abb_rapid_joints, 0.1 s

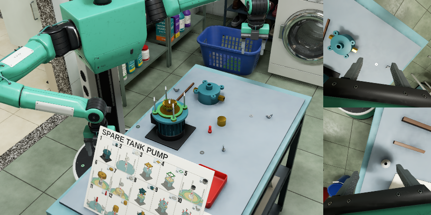R joints 100 57 -113 114 -91 74 -85, 520 -292 70, 0 0 -100, 62 78 0, 92. L joints 118 70 -106 102 101 -98 -14, 536 449 261, 0 0 -100, 70 71 0, 68. Torso joints 627. Base. Camera 1564 -676 1123, -67 42 -61, 56 83 -4
T_ROB_R: MoveAbsJ [100.2,57.1,-113.3,114.0,-90.9,74.3,-85.4], vmax, fine, tool0;
T_ROB_R: g_MoveTo 91.9;
T_ROB_L: MoveAbsJ [118.1,70.2,-106.2,101.8,101.1,-98.2,-13.5], vmax, fine, tool0;
T_ROB_L: g_MoveTo 68.2;
Set_torso [627.0];
Set_base [0.0,0.0,0.0];

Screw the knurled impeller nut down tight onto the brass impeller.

T_ROB_R: MoveAbsJ [99.3,56.3,-113.4,113.4,-91.4,73.6,-85.6], vmax, fine, tool0;
T_ROB_R: g_MoveTo 75.9;
T_ROB_L: MoveAbsJ [118.1,70.1,-106.2,101.7,101.1,-98.2,-13.5], vmax, fine, tool0;
